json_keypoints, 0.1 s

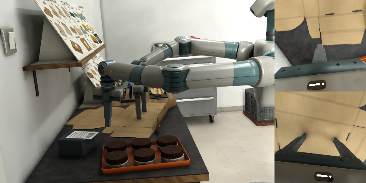R 715 -30 15, 1 0 -100, -1 -100 0, 120. L 805 273 62, 10 0 -99, -99 -1 -10, 0. Base. Camera 332 1547 519, 24 -94 -23, -97 -23 -8
{"right": {"points": [713.1, -29.7, 134.8, 715.4, 40.2, 14.8, 713.7, -99.7, 14.8]}, "left": {"points": [793.0, 272.8, 181.3, 795.5, 272.7, 60.9, 815.4, 272.9, 63.0]}, "base": [0.0, 0.0, 0.000]}

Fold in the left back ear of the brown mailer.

{"right": {"points": [711.0, -28.6, 116.9, 710.7, 41.0, -3.4, 710.7, -99.0, -2.8]}, "left": {"points": [803.7, 271.9, 171.4, 802.9, 270.6, 51.0, 822.9, 270.5, 52.5]}, "base": [0.2, 0.0, 0.000]}
